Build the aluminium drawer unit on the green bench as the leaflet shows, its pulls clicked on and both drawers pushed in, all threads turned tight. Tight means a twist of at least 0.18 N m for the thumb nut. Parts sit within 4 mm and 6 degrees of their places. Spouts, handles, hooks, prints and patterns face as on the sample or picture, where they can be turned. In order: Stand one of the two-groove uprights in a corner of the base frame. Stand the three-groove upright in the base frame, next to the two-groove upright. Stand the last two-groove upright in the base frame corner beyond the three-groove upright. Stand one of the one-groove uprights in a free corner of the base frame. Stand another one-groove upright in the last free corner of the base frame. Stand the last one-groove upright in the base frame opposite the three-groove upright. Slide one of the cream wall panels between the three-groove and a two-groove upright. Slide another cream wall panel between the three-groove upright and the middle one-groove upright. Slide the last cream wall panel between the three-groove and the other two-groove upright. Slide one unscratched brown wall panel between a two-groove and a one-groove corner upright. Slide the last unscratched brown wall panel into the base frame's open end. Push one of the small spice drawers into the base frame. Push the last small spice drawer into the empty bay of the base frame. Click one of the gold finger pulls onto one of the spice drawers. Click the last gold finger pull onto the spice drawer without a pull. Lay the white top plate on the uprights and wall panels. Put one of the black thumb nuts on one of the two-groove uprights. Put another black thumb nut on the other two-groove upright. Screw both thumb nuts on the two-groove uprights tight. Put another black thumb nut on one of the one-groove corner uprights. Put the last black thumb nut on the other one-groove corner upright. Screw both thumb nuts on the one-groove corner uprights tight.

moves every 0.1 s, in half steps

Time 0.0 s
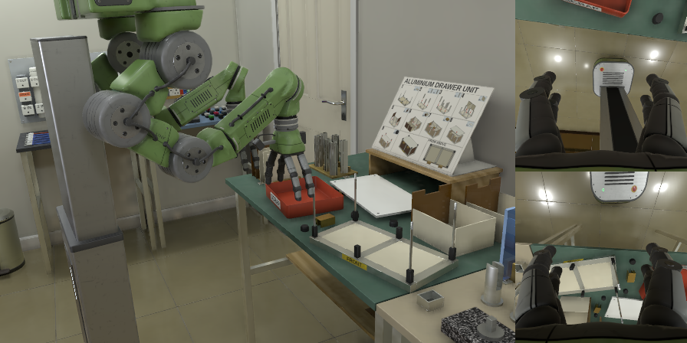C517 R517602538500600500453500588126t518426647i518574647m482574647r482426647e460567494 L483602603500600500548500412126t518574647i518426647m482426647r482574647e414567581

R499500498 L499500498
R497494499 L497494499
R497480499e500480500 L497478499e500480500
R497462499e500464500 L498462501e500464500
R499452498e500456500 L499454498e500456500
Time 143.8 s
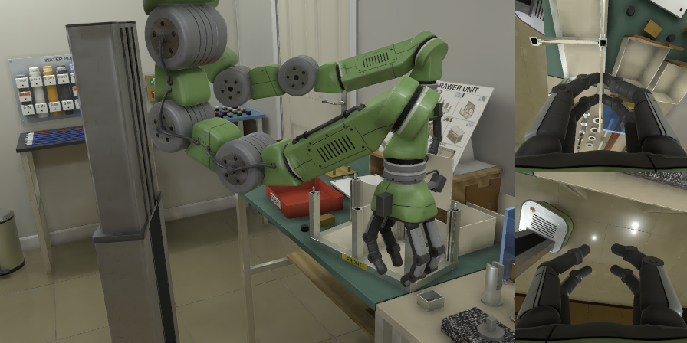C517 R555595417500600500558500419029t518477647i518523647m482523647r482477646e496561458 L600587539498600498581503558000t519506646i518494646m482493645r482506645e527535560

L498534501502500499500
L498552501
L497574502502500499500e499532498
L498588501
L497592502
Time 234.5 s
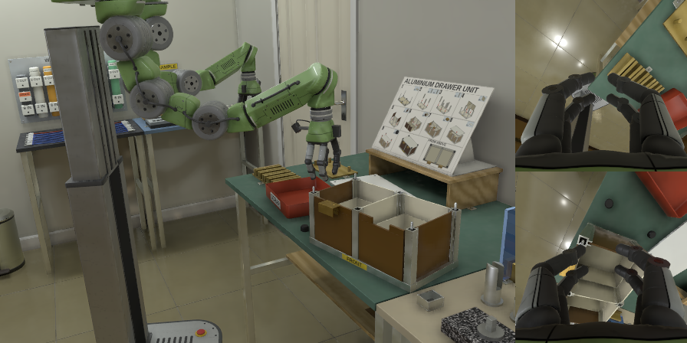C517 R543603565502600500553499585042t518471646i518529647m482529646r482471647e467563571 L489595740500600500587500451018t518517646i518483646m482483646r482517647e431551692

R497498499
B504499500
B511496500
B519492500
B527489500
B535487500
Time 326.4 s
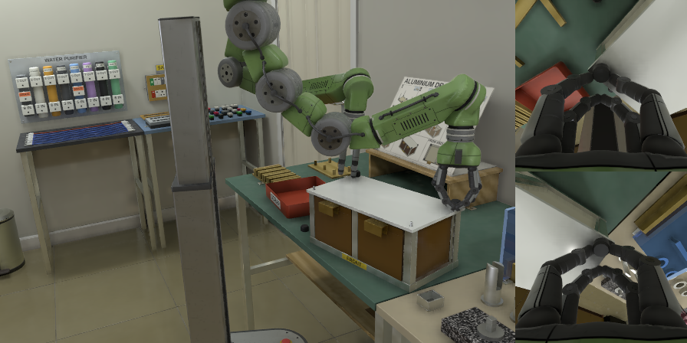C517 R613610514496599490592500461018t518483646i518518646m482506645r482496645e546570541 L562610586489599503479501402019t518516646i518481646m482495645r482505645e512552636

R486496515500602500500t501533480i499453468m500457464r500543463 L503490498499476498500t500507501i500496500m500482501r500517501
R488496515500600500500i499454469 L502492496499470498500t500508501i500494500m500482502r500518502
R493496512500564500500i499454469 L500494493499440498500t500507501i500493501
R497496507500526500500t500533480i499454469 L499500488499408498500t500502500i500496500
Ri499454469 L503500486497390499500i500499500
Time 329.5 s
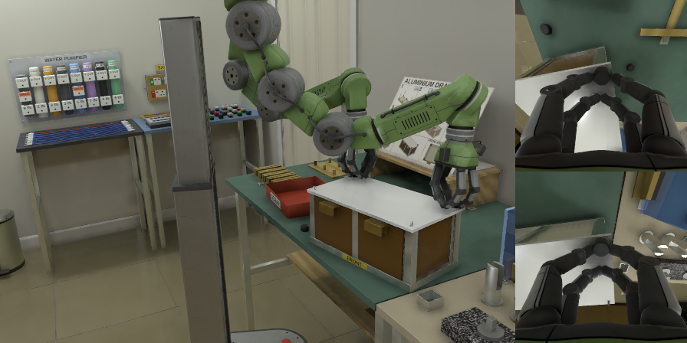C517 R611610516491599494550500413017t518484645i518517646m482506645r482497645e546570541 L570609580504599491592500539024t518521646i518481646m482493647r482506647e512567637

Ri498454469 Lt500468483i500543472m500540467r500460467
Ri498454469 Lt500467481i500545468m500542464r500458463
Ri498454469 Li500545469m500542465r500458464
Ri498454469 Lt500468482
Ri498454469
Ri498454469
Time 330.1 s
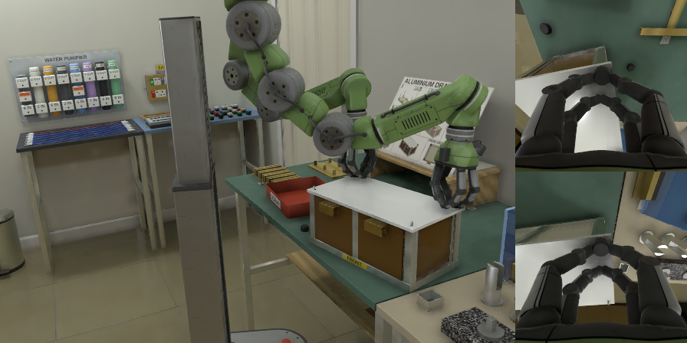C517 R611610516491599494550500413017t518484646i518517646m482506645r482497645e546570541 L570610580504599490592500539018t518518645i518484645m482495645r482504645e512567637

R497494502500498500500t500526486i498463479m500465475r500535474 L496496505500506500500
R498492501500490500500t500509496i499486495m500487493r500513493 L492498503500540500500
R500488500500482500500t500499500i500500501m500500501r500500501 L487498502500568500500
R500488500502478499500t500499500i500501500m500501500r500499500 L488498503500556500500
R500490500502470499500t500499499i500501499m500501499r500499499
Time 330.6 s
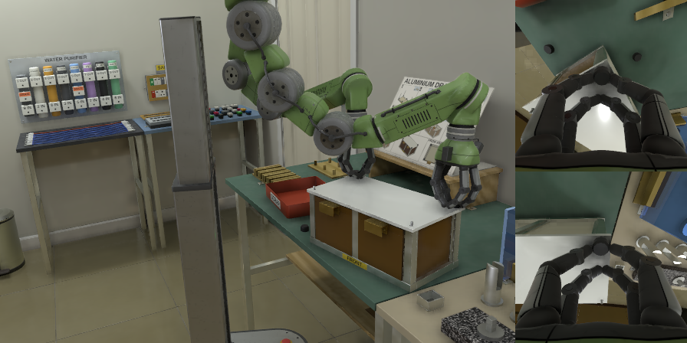C517 R612609515491599494561500421023t518480646i518520647m482508646r482494646e546569541 L568610580500599490600500505018t518518645i518484645m482495645r482504645e512566637

R502494496500440500500t500499499i500501499m500501499r500499499
R508498494500410500500t500495500i500505500m500506500r500494500
R511500495500394500500t500493501i500508500m500514501r500485501
R512498497500390500500t500495501i500506500m500514501r500484501
R513498501500388500500t500499501i500502500r500488501
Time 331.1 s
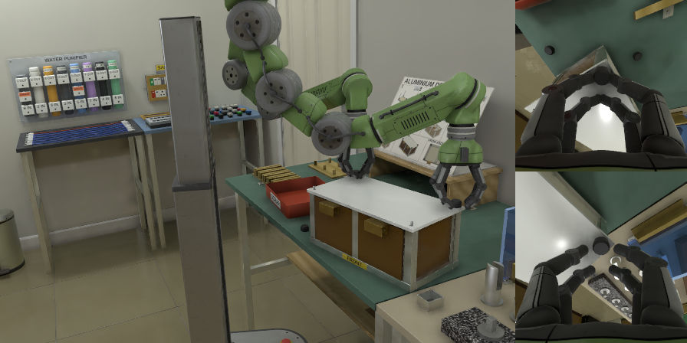C517 R615608514499599489600500492036t518474646i518526646m482521646r482480646e545569541 L568610580500599490600500505018t518518645i518484645m482495645r482504645e512566637

R512498504500388500500t500502500i500498500r500493500
R512496507500388500500t500502500r500497500
R511496509500388500500t500501500
R511498512500390500500
R507502514500390500500
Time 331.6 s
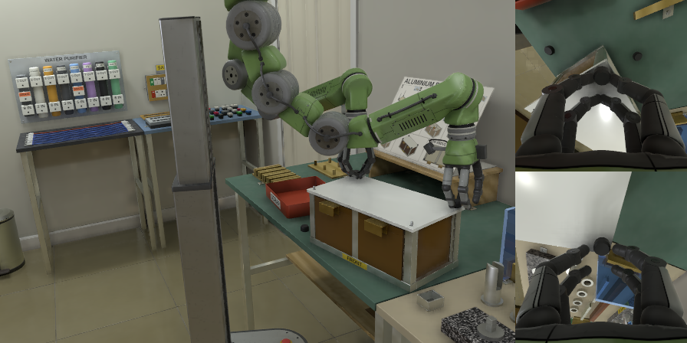C517 R619609515508599493561501580032t518476647i518524646m482524647r482476647e544569541 L568610580500599490600500505018t518518645i518484645m482495645r482504645e512566637

R504502517500388500500
R502502518500388500500t500502500i500498500m500498500r500502500
R501500519500390500500t500504499i500494499m500494499r500506499
R495498518500396500500t500501500i500499500m500499500r500501500
R496496512502432499500
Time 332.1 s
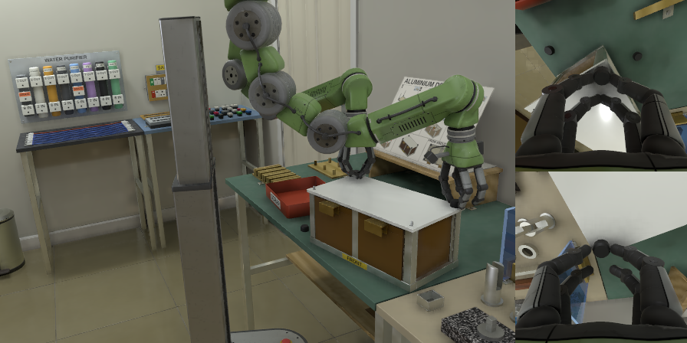C517 R620609519509600502477500597027t518479646i518521646m482521646r482479646e543568541 L568610580500599490600500505018t518517645i518484645m482495645r482504645e512566637

Ri500501501
R497498502500496500500
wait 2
R498498504
R499498506t500502500i500496500m500498500r500502500
R499498506499500498500t500505500i500494500m500495500r500505500
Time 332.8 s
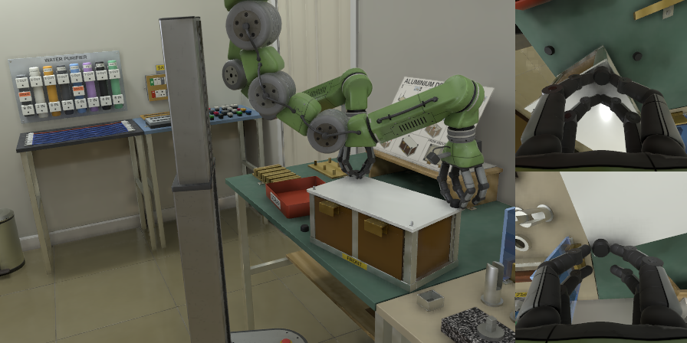C517 R620609520509599504466500594028t518478646i518522647m482522646r482478646e543568541 L568610580500599490600500505018t518517645i518484645m482495645r482504645e512566637

Ri500494500
Rt500505500i500499499m500495500r500505500
Rt500499500m500495500r500505500
Rm500495500r500505500
Ri500499500m500495500r500505500
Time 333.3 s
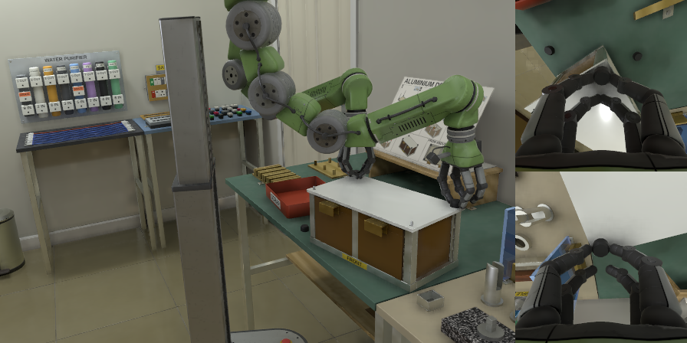C517 R620609520510599503466500594024t518480647i518520647m482515647r482485647e543568541 L568610580500599490600500505018t518517645i518484645m482495645r482504645e512566637

Rm500495500r500505500
Rm500495500r500505500
Rm500495500r500505500
Rm500495500r500505500
Rt500502500i500498500m500499500r500501500 Li499545469
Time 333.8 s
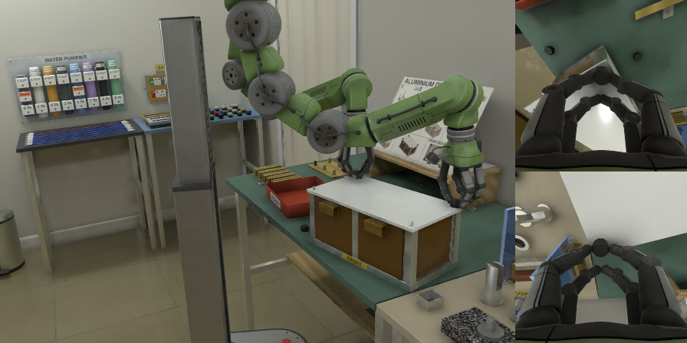C517 R620609520510599503466500594024t518479647i518520647m482508647r482492647e543568541 L568610580500599490600500505018t518517645i518484645m482495645r482504645e512566637

Rt500515494i500479491m500482490r500518490 Li499545469
Rt500528487i500462479m500466476r500534476 Li499545469
Rt500535479i500453466m500457463r500543463 Li499544469
Ri500454468m500459465r500541465 Li499545469
Ri500453467m500458465r500542465 Li499545469
Li498545469
Li498545469
Li498545469
Li498545469
R497494502 Li498545469
R497492502 Li498545469
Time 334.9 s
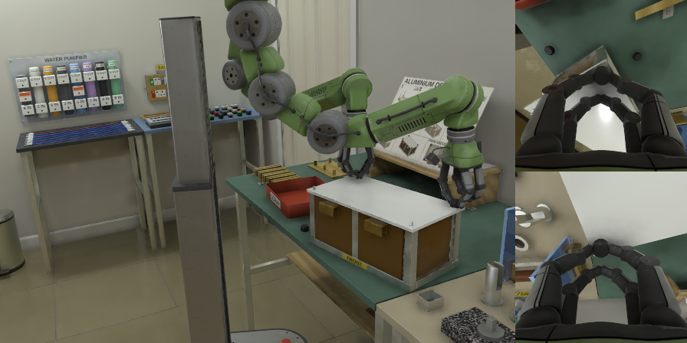C517 R620610520510599504466500594018t518483646i518517646m482504645r482496645e543568541 L568610580500599490600500505018t518517645i518484645m482495645r482504645e512566637

Li498545469
Li498545469
Li498545469
Li498545469
R497492499500526500500t500529485i500459475m500464473r500536473 L493498504499526498500t501474487i498539476m500537473r500463472
R498492494500570500500t500525488i500464480m500468478r500532478 L486498505499570498500t501478490i498534481m500532478r500468478
R498494489500602500500t500522490i500467483m500471482r500529482 L483498507500604500500t500480491i498531484m500529481r500471481
R494494487498616501500t500520491i500470485m500474484r500526484 L483498511500616500500t500484494i498526488m500525486r500475485
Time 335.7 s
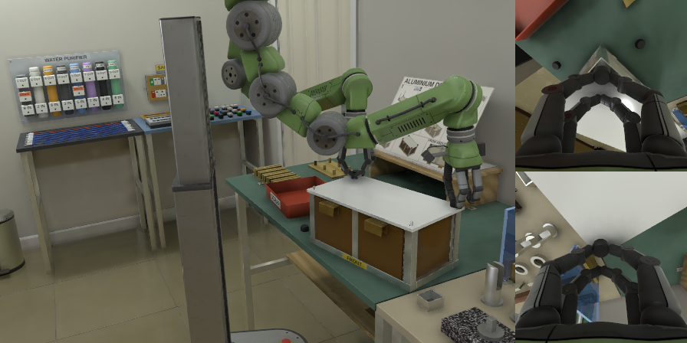C517 R620610518511599500506500600018t518483646i518517646m482505645r482495645e542569541 L566610580496599490593500464018t519518645i518484645m482495645r482504645e512564637

R493494490498594501500t500519492i500472487m500475486r500525486 L488498511500594500500t500488495i497521491m500520489r500480489
R495494496500548500500t501515494i500477490m500481489r500520489 L493498507499550498500i497521491m500520489
R497494502500514500500 Lt500487495i498522491
Rm500480489r500520489 L498498501500504500500i498522491
L500498500500502500500i498522491
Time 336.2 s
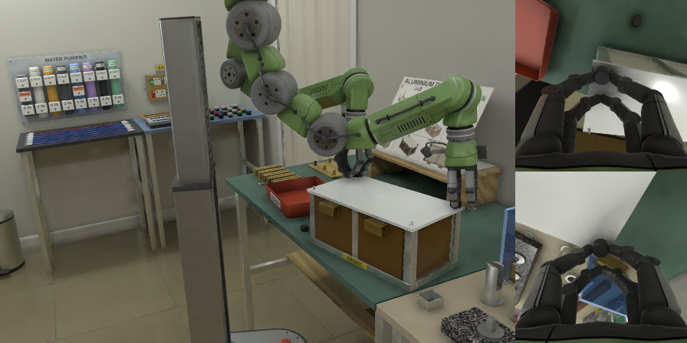C517 R620609516510599494547500588019t519482646i518517646m482505645r482495645e543570542 L565610581492599493571500429019t519518645i518483646m482495645r482505645e513561637

Li498522491
R494494499501524502500 L496500505499526498500i498522491
R489494495501568502500 L493500512499570498500i498522491
R486494493500604500500 L494500516499604498500i498522491
R484494494500616500500 L495500518500618500500i498522491
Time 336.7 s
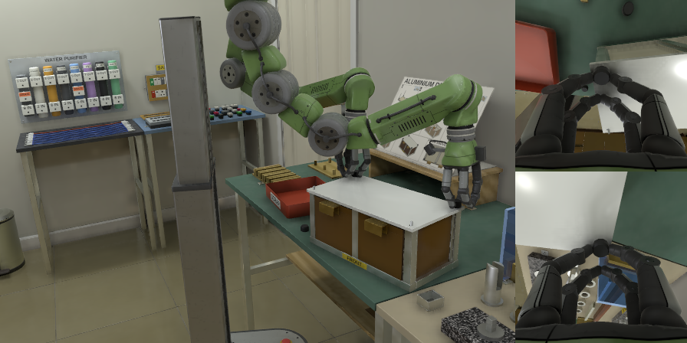C517 R618609515507599491578500562019t519482646i518517646m482505645r482495645e543570542 L564610583490599496537500407019t519518645i518483646m482495645r482505645e513558637

R486494497500594500500 L496500515500596500500i498522491
R491494501500550500500 L498500508499552498500i498522491
Li498522491
Li498522491
Li498522491
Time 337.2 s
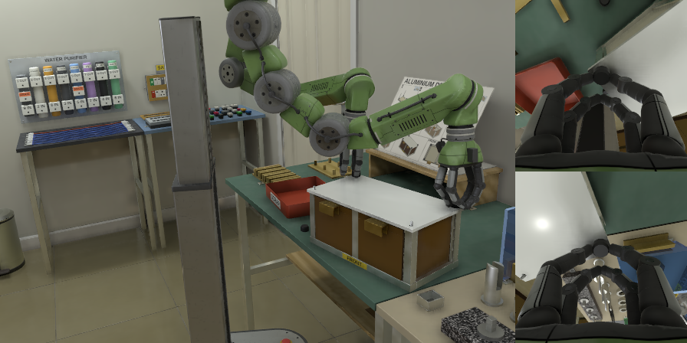C517 R617609514503599489597500524019t519482646i518518647m482505645r482495645e544570542 L563610585490599501494500400019t519518645i518483646m482495645r482505645e513555636

R493494504503524501500 L499498503498526501500i498522491
R488494503503568501500 L502498511498570501500i498522491
R482494505502602499500 L506500513498604501500i498522491
R481494508500616500500 L509500513500618500500i498522491e504490495
R484494508500594500500 L507500510499596498500i498523491e502500496
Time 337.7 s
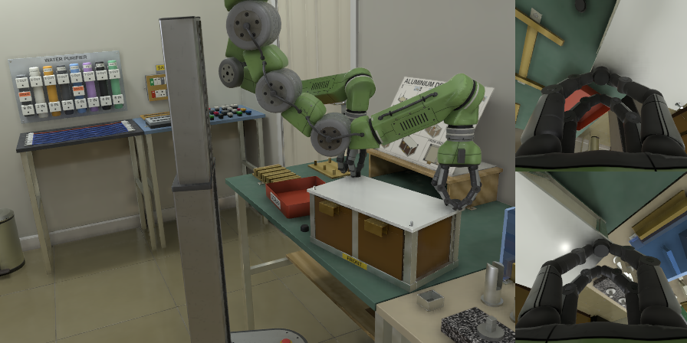C517 R614609514498599489596499473019t519483646i518518647m482505645r482495645e545570541 L564610587491599506446500416020t519518645i518483646m482495645r482505645e513552636

R492494506502550499500 L502498503497552499500i498522491e501502497
R496494505
hold
hold
R494494506500524500500t500523488i501463479m500469479r500531479 L497496495500492500500t500493498i500512496m500511495r500489495
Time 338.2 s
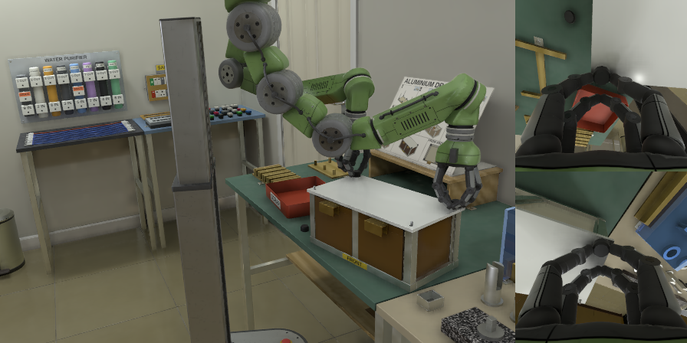C517 R613609515494599491583499444019t519483646i518518647m482505645r482495645e546571541 L565610589494599508422500437019t519518645i518483646m482495645r482505645e513552636

R491494508500550500500t500532481i501452467m500459466r500541466 L495492496500482500500t500501500i500501500m500501500r500499500
R492494510502562499500t500533480i501452465m500458465r500542465 L495492496500476500500i500499500m500499500r500501500
R492494510502558499500i501452465m500458465r500542465 L495494496498470501500t500501500i500499500m500499500r500501500
R494492509502538499500i501452466 L491496494498444501500t500502499i500499499m500498499r500501499
L489496491500414500500t500503500i500499499m500498499r500502499
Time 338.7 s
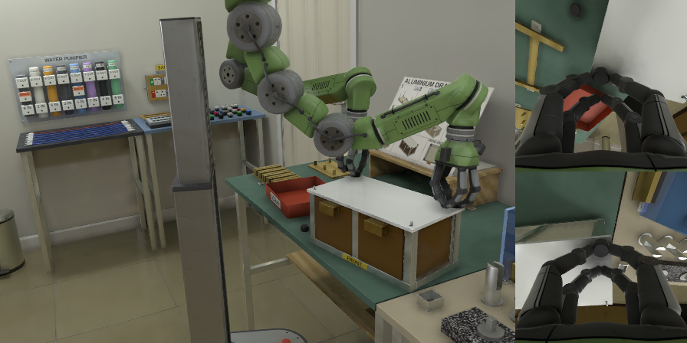C517 R612610516491599494552499415018t519483646i518517646m482504645r482496645e546570541 L565609587491599507437500423025t519520646i518479647m482492646r482507646e513553636

L489498488500396500500t500507500i500494499m500489500r500511500
R497492502500500500500 L494498487499392498500t500505501i500493500m500485501r500516501
L497500488500392500500t500502501i500495500m500487501r500514501
L499500488500394500500t500498501i500500501
L502498489500394500500i500503500
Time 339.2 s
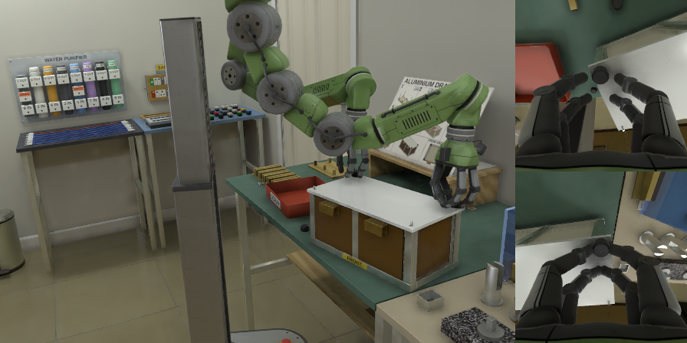C517 R612609516491599494550500413018t519483646i518517646m482504645r482496645e546570541 L564609583490599497532500405037t519525647i518473646m482477646r482523647e513561636

L505498489500392500500t500499500i500503500
L508500490500392500500m500499500r500501500
L508504494500392500500
L511502498500392500500
L512502499500394500500t500498500i500502500m500502500r500498500
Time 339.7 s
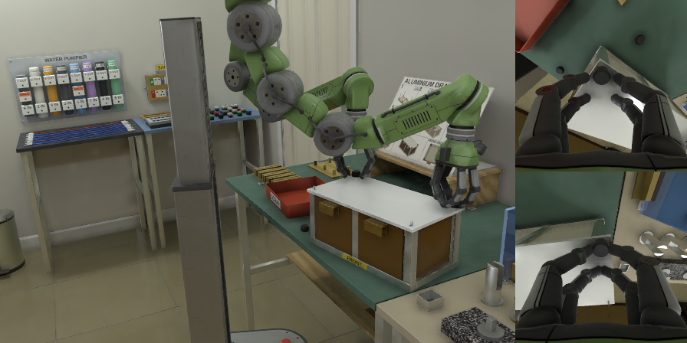C517 R612609516491599494550500413018t519483646i518517646m482504645r482496645e546570541 L567609580497599490596500472033t519524647i518476646m482476646r482524647e513568636

L513500501499394498500t500495499i500506499m500506499r500493499
L512500504500400500500t500498500i500502500m500502500r500498500
Rt499533480i501452466 L505500504500434500500t500495499i500507498m500507498r500493498
Ri501452466 Lt500501501i500498501m500498501r500502501
Ri501452466
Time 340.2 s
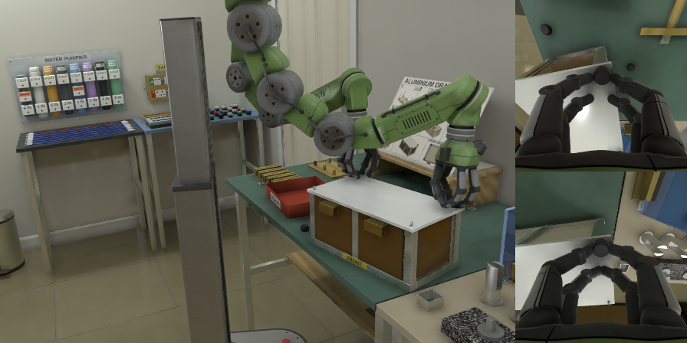C517 R612609516491599494550500413018t518483646i518517646m482504645r482496645e546570541 L570610580504599490592500538024t519521646i518481645m482481646r482519646e513572636

Ri501452466 Lt500502500r500504501
Ri501452466
Ri501452466
Ri501452466 L498500504i500497501
Ri501452466 L497500507
Ri501452466 L497500507t500496501i500504501m500506500r500495500
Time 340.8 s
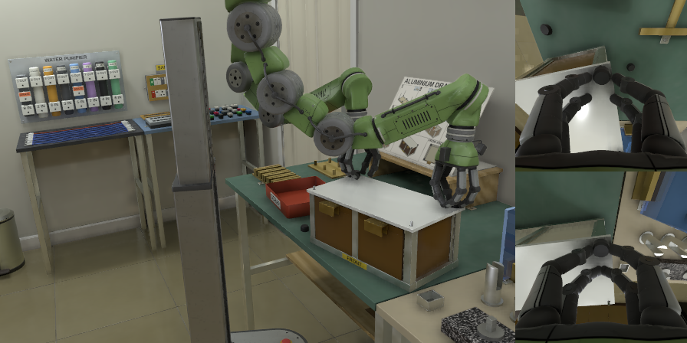C517 R612609516491599494550500413018t518483646i518517646m482504645r482496645e546570541 L570609580504599490593500538028t519522646i518479646m482478647r482522647e513572636

Ri501452466 Lt500496500i500504500
Lt500495500i500505500m500506500r500495500
Lt500499500i500506500m500506500r500494500
Li500501500m500506500r500494500
Lm500506500r500494500
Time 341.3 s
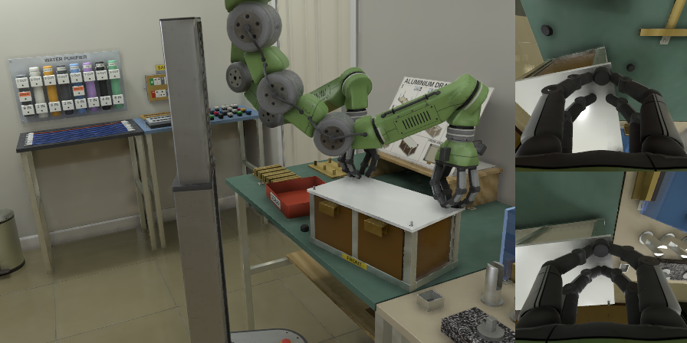C517 R612609516491599494550500413018t518483646i518517646m482504645r482496645e546570541 L570609580503599490593500538023t519520647i518481647m482486647r482515647e513572636

Lm500506499r500494499
Lm500506500r500494500
Lm500506500r500495500
Lr500495500
Lt500495498i500505498m500505497r500496497
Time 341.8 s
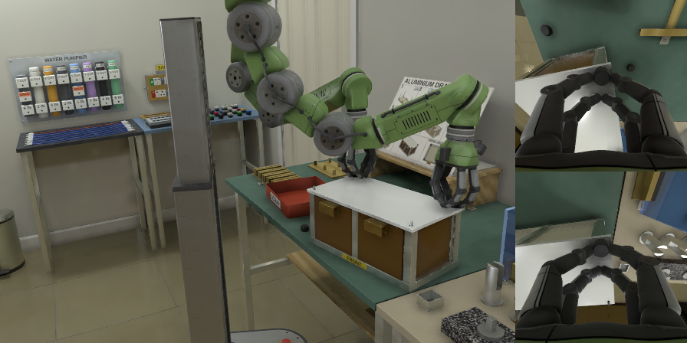C517 R612609516491599494550500413018t518483646i518517646m482504645r482496645e546570541 L570609581504599490593500538023t519520647i518481646m482494647r482507647e513572636

Lt500488496i500514495m500513493r500487493
Lt500483493i500522491m500520488r500480488
Lt500483493i500523491m500521488r500479489
Li500523490
hold
Lr500480489
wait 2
R498490501502490499500t500518492i500472487m500476486r500524486 L491500501499546498500
R498486501502480499500t500501500i500499500m500499500r500501500 L484500501499592498500
R500486500500476500500t500499500i500501500m500501500r500499500 L481500503500616500500
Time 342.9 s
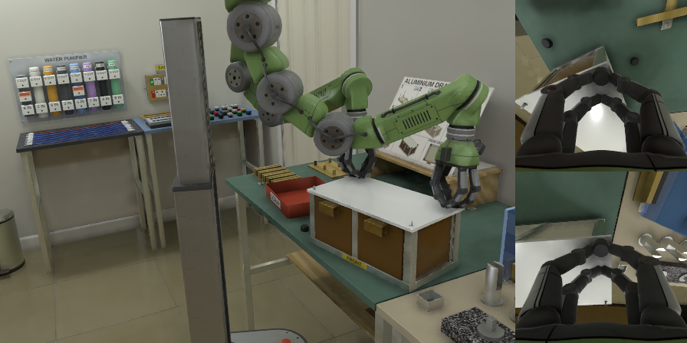C517 R612609516491599494556500417020t518482646i518518647m482505646r482495646e546569541 L569610580501599489600500508019t519517646i518482646m482495646r482506645e513571636

R500490500499470498500t500499499e502490499 L480500506500610500500
R503496498500440500500t500499499i500501499m500501499r500499499e498494501 L486500505500572500500
R507500496500410500500t500498500i500502500m500502500r500498500
R511500495500394500500t500492501i500508500m500512501r500488501
R512498497500390500500t500494501i500507500m500515501r500485501
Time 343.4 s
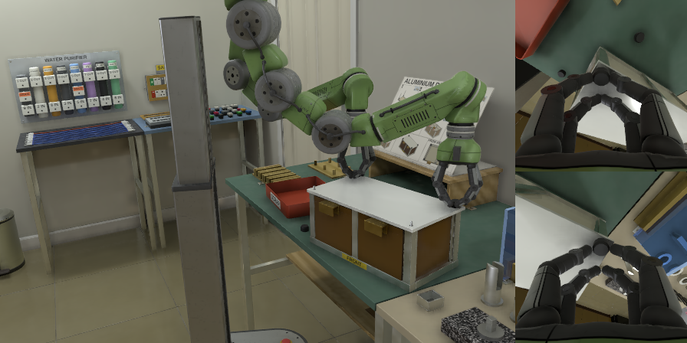C517 R614608515496599490593500463027t518478646i518522647m482510646r482490646e545568541 L566610581496599491590500457019t519517646i518482646m482495646r482506645e513567636

R512498499500388500500i500504500m500513501r500487501
R511498502500388500500t500501500i500499500m500508500r500492500
R513498505500388500500
R513498508500390500500r500498500
R511498512500390500500
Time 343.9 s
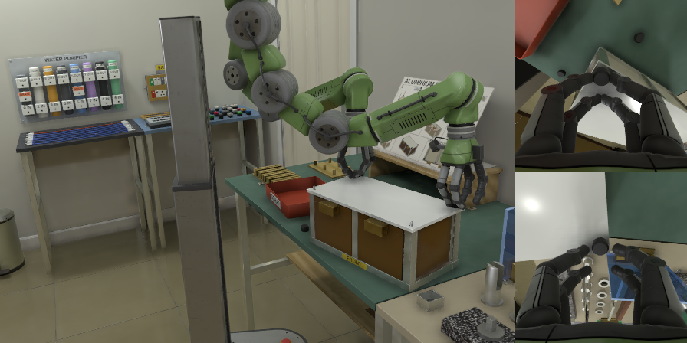C517 R618608515506599491581500558032t518476647i518524647m482524646r482476646e544568541 L566610581496599491590500457019t519517646i518482646m482495646r482506645e513567636

R507500514500388500500
R504500517500388500500
R502500518500388500500t500502500i500498500m500498500r500502500
R499500520499390498500t500504499i500494499m500494499r500506499
R497498517499396498500t500501500i500499500m500499500r500502500
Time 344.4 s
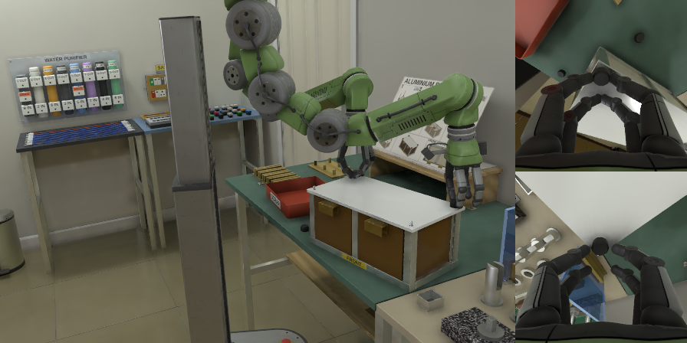C517 R620609519510599500495500600028t518478646i518522647m482522646r482478646e543567541 L566610581496599491590500457019t519517646i518482646m482495646r482506645e513567636

R495498511500432500500
hold
Rr500499500
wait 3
Li501523490
R498500501 Li501523490
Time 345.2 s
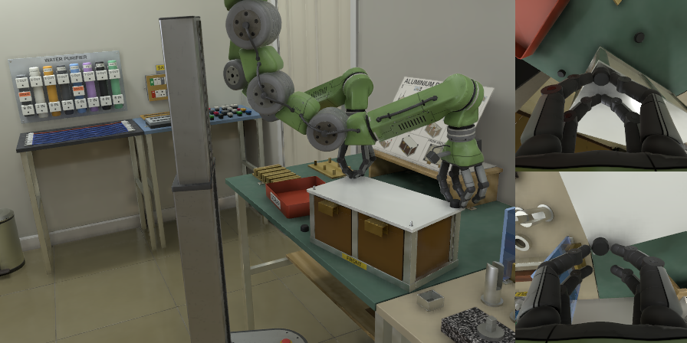C517 R620609520510599504466500594028t518478647i518522647m482522646r482478646e543567541 L566610581496599491590500457019t519517646i518482646m482495646r482506645e513567636

Li501523490
Li501523490
Li501523490
Li501523490
R497498502 Li502523490
Re496494501 Li502523490
Rt500505500i500495500m500496500r500504500 Li502523490
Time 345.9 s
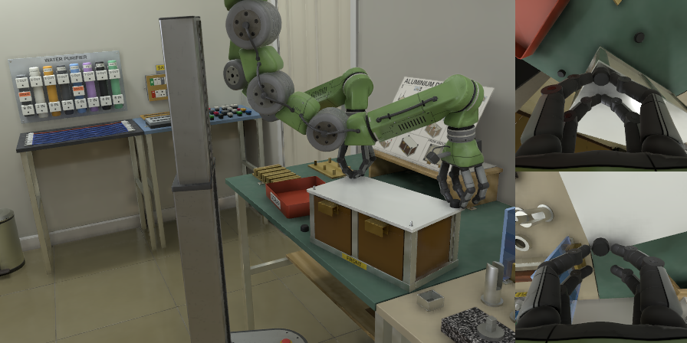C517 R620609520510599503466500594028t518478647i518522647m482522646r482478646e542566541 L566610581496599491590500457019t519517646i518482646m482495646r482506645e513567636

R497498502 Li502523490
Rt500505500i500495500m500496500r500504500 Li502523490
Rt501500500i500500499m500496501r500504501 Li502523490
Ri500500499m500496500r500504500 Li502523490
Rm500495500r500505500 Li502523490
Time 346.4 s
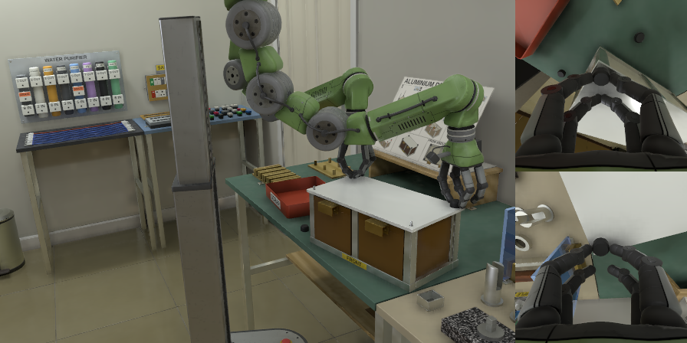C517 R620609520510599504466500594024t519480647i518520647m482517647r482484647e542566541 L566610581496599491590500457019t519517646i518482646m482495646r482506645e513567636

Rm500495500r500506500 Li502524490
R497498502m500495500r500505500 Li502524490
Rm500495500r500505500 Li502524490
Rm500495500r500506500 Li502523490
Rm500495500r500506500 Li502523490
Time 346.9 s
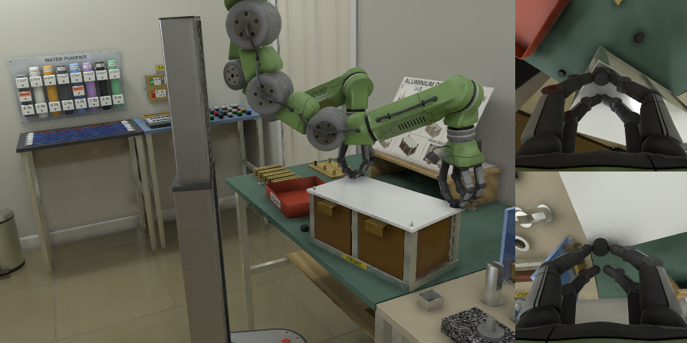C517 R620609520510599503466500594024t519480647i518520646m482510647r482491647e542566541 L566610581496599491590500457019t519517646i518482646m482495646r482506645e513567636

Rm500495500 Li502523490
Rt500505498i500495498m500495497r500505497 Li502523490
Rt500511496i500486496m500487493r500513493 Li502523490
Rt500517493i500478491m500480488r500521487 Li502523490
Rt500517493i500478491m500479488r500521488 Li503523490
Li503523490
Rm500480489 Li503523490
Li503523490
Li503523490
Lt499485494i503523489
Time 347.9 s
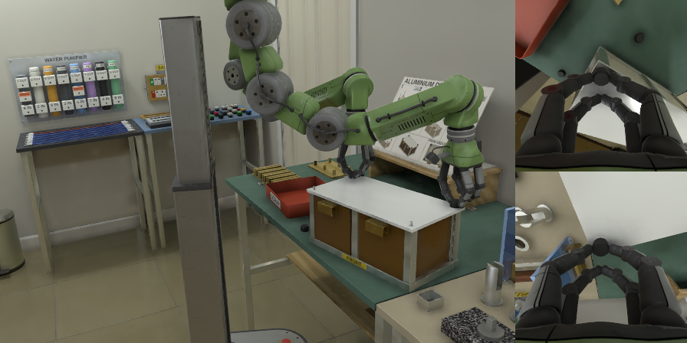C517 R620609520510599504466500594020t519482646i518518646m482506645r482496645e542566541 L566610581496599491590500457019t519517646i518482646m482495646r482506645e513567636

R497498499500524500500t500525488i500467482m500469479r500531478 L495500503498518501500t499476488i503535480m500532478r500469479
R497498492500568500500t500534480i500456470m500459466r500541465 L492500506498544501500t499467481i502546468m500542465r500459466
R497498488500604500500t500535479i500455470m500458465r500542464 L490500509500566500500t499466480i502547467m500542464r500458465
R495498486500618500500 L490500509500572500500i502547467m500542464
R493496490500594500500t500534480 L491498508500558500500t499467481i502547467
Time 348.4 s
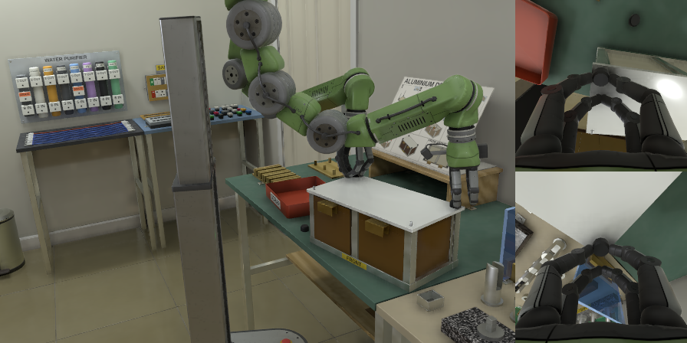C517 R620609517510599497527500596018t519483646i518517645m482505645r482496645e542568541 L565610582493599493567500426018t519516645i518482646m482496645r482505645e513564637

R493496497500548500500 L494498506500530500500i502547467
Li502547466
Li502547466
R496496505500502500500 Li502547466
Li502547466
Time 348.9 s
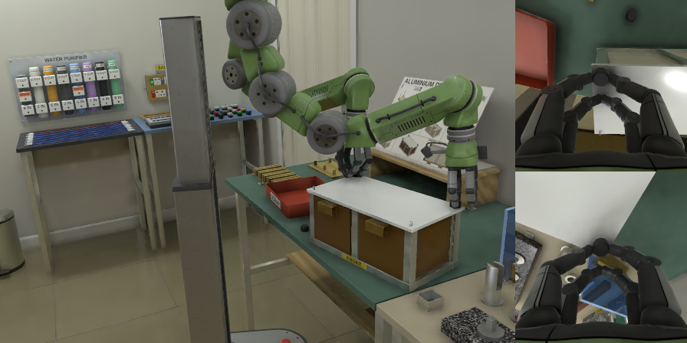C517 R620609516509599495547500588018t518483646i518517645m482505645r482496645e542568541 L565610582492599494557500418018t519516645i518482646m482496645r482505645e513564637

Li502547466
Li502547466
Li502547466
L495498503i502547466
Li502547466
Li502547466
Li502547466
Li502547466
R495496503500506500500 L495498503500506500500i502547466
R493498500500538500500 L493498507500530500500i502547466
R489498495500574500500 L492498510500558500500i502547466
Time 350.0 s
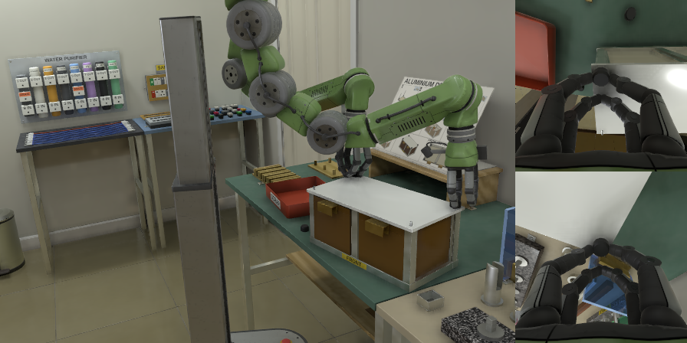C517 R619610516509599494555500583018t518483646i518517645m482505645r482496645e542569541 L564610583492599494550499414018t519516646i518483646m482496645r482505645e513563637

R487496495500596500500 L492498513501572502500i502547466
R486496497500594500500 L495498513501570502500i502547466
R492496498500560500500 L497498509500546500500i502547466
R496496501500524500500 Li502548466
Rt501533481i499455470 Lt500468482i502547466
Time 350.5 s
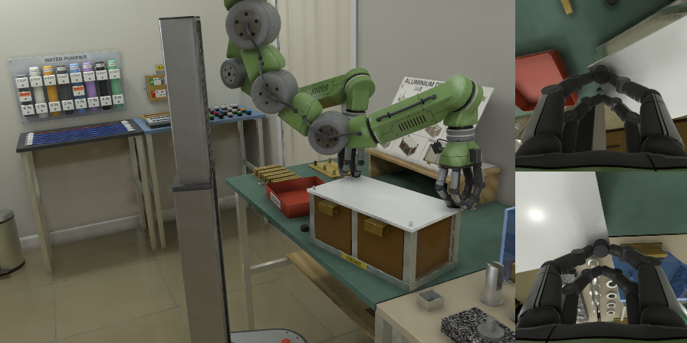C517 R617610514504599490593500538018t518483645i518517645m482505645r482496645e543569542 L563610584489599499508500400018t518516645i518482646m482496645r482505645e513559636

Li502547465
Ri499455470 Li502548465
Ri499455470 Li502548465
R497496502500506500500i499455470 Li502548465
R494496502500528500500i499455470 Li502548465
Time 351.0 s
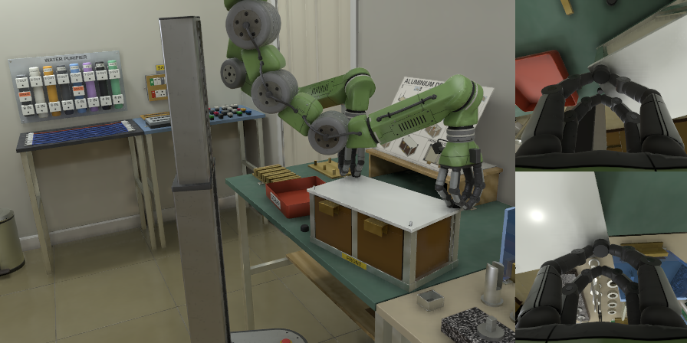C517 R617610514504599490594500535018t518483645i518517645m482505645r482496645e543569542 L563610584489599499508500400018t519516645i518482646m482496645r482505645e513559636

R491496501500550500500i498455469 Li502548465
R489496502500562500500i498455469 Li502548465
R488496503500562500500i498455470 Li502548464
R491496504500542500500i498455470 Li502548464
Ri498455469 Li502548464
